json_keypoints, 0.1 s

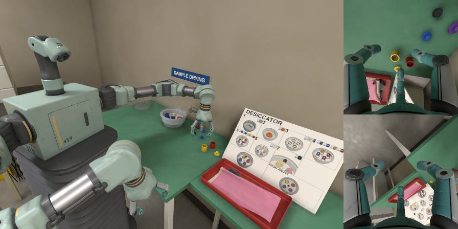R 490 -30 135, -1 39 -92, 0 92 39, 80, tips 0 -48 147, 41 24 147, -42 24 147. L 488 491 100, 0 -1 -100, -38 92 0, 69, tips 0 36 147, 49 -28 147, -30 -18 147. Base. Camera 725 -332 616, -42 79 -44, 87 48 3
{"right": {"points": [490.4, -77.2, 245.7, 489.8, -76.1, 115.6, 489.3, 16.0, 155.0], "thumb": [0.0, -48.3, 146.8], "index": [41.5, 23.9, 146.6], "middle": [-41.6, 24.1, 146.8]}, "left": {"points": [488.9, 491.6, 219.9, 471.3, 531.9, 99.7, 505.4, 449.8, 100.0], "thumb": [0.0, 36.0, 146.8], "index": [48.7, -27.6, 146.7], "middle": [-30.5, -17.8, 146.9]}, "base": [0.0, 0.0, 0.000]}

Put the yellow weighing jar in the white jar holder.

{"right": {"points": [489.9, -77.0, 246.0, 489.3, -76.0, 115.9, 488.8, 16.4, 155.5], "thumb": [0.0, -48.5, 146.7], "index": [41.9, 24.4, 146.5], "middle": [-41.9, 24.4, 146.9]}, "left": {"points": [502.1, 485.5, 202.1, 484.8, 526.0, 82.0, 520.3, 444.4, 82.3], "thumb": [0.0, 36.3, 147.0], "index": [49.0, -27.6, 146.6], "middle": [-30.6, -17.7, 146.8]}, "base": [0.0, -0.1, 0.000]}
